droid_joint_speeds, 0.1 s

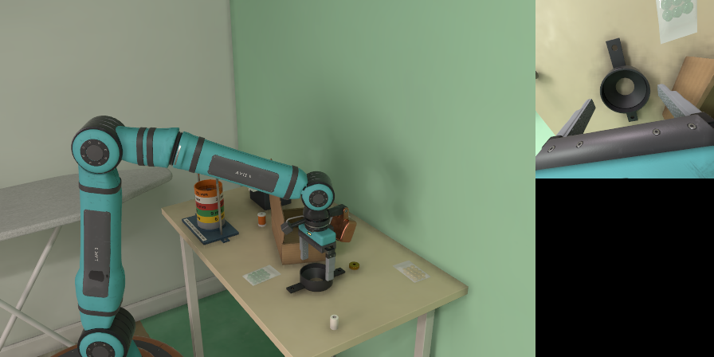R joints 36 3 107 0 70 -29, 551 -360 59, 0 0 -100, 12 99 0, 110. Camera -273 -1287 870, 54 74 -41, 80 -60 -3

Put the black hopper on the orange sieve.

[0.00, 0.01, 0.05, 0.00, -0.06, 0.00, 0.00]
